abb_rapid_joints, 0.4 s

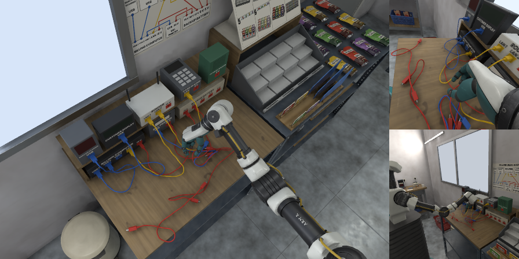R joints 53 28 60 60 -98 -32, 582 -345 931, -22 30 -93, 81 58 -1, 10, tips 15 29 124, 16 65 125, 7 43 74, -10 40 66, -21 39 60. Torso joints 332. Base. Camera 327 85 1967, 26 -44 -86, -82 -57 5
MoveAbsJ [52.7,28.4,60.2,60.2,-98.2,-31.6], vmax, fine, tool0;
g_MoveTo 9.9;
Set_thumb [14.8,29.0,124.2];
Set_index [15.6,64.8,125.4];
Set_middle [6.5,43.1,74.5];
Set_ring [-9.9,40.2,65.8];
Set_little [-21.2,39.2,59.7];
Set_torso [331.9];
Set_base [0.0,0.0,0.0];

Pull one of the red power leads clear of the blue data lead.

MoveAbsJ [45.0,32.4,70.3,63.2,-94.5,-23.8], vmax, fine, tool0;
g_MoveTo 3.3;
Set_thumb [15.4,35.8,123.1];
Set_index [15.9,57.9,124.3];
Set_middle [6.5,43.2,74.6];
Set_ring [-9.9,40.2,65.6];
Set_little [-21.0,39.3,59.7];
Set_base [-0.1,0.1,0.0];
